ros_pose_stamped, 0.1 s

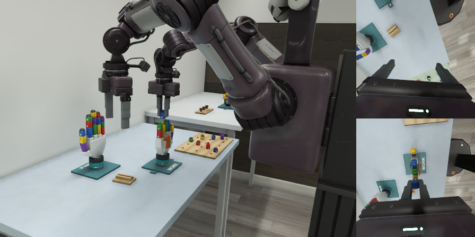R 506 7 224, 0 -1 -100, -99 -14 0, 17. L 444 312 269, 0 -1 -100, -91 41 0, 110. Base. Camera -104 860 466, 52 -82 -24, -84 -54 5
right_pose: {position: {x: 0.5055, y: 0.0067, z: 0.2236}, orientation: {x: 0.756, y: -0.655, z: 0.002, w: 0.001}}
right_gripper: {position: 0.0169}
left_pose: {position: {x: 0.4439, y: 0.3122, z: 0.2693}, orientation: {x: 0.543, y: -0.840, z: 0.003, w: 0.001}}
left_gripper: {position: 0.1100}
base: {forward: 0.0000, left: 0.0000, turn_left: 0.000}

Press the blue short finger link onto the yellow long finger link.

right_pose: {position: {x: 0.5068, y: 0.0075, z: 0.2175}, orientation: {x: 0.755, y: -0.656, z: 0.002, w: -0.001}}
right_gripper: {position: 0.0001}
left_pose: {position: {x: 0.4438, y: 0.3108, z: 0.2700}, orientation: {x: 0.543, y: -0.840, z: 0.003, w: 0.001}}
